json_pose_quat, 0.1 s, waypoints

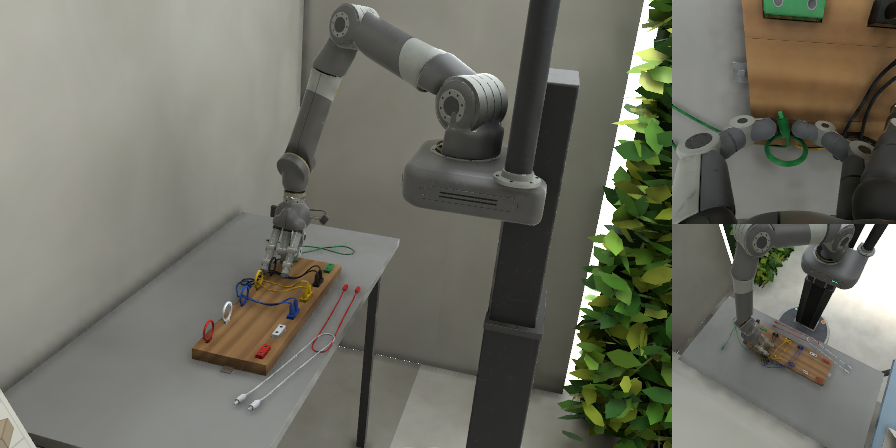R 521 -194 32, 1 5 -100, 0 100 5, 17, tips 0 -21 157, 30 125 157, 0 19 160, -30 122 159. Base. Camera -93 1482 851, 26 -89 -37, -95 -30 6
{"arm": {"position": [0.521, -0.194, 0.032], "rotation": [0.003, -0.001, 1.000, 0.027], "gripper": 0.017, "thumb": [0.000, -0.021, 0.157], "index": [0.030, 0.125, 0.157], "middle": [0.000, 0.019, 0.160], "ring": [-0.030, 0.122, 0.159]}, "base": [0.000, 0.000, 0.000]}

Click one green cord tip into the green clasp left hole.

{"arm": {"position": [0.521, -0.194, 0.031], "rotation": [0.003, -0.002, 1.000, 0.028], "gripper": 0.018, "thumb": [0.000, -0.021, 0.158], "middle": [0.000, 0.020, 0.160], "ring": [-0.030, 0.126, 0.155]}}
